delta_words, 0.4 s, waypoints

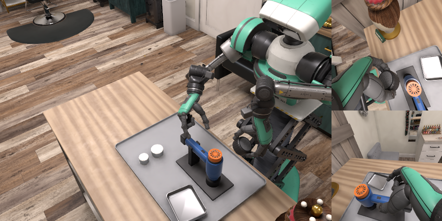R 72 745 721, 35 75 -57, -86 1 -52, 45, tips 15 6 124, 15 88 125, 6 44 73, -10 40 63, -22 40 56. L 214 721 622, -47 84 25, -60 -52 61, 52, tips 15 -13 124, 24 -79 126, 6 -81 125, -10 -43 56, -22 -42 51. Base. Camera 957, -4 66 75, 100 6 0

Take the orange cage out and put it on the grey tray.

R right 49 up 2 near 66 tipaway 2 cw 4 tipleft 1 open 1t500500500i500500500m500500500r500499502l501500502 L right 21 down 9 near 3 tipaway 4 cw 1 tipleft 7 close 16t501478496i499510499m500511498r500500500l500500500 B500500500
